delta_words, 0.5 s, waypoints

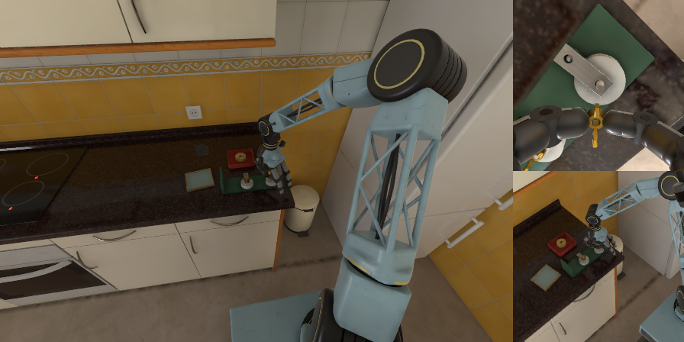R 57 696 684, 0 100 1, 72 1 -69, 11, tips 0 -20 157, 30 95 176, 0 14 159, -30 99 175. Camera 763, 0 70 72, 100 0 0

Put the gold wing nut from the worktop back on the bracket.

R right 16 down 8 away 13 tipaway 0 close 11t500505498i500500500m500491496r500500500
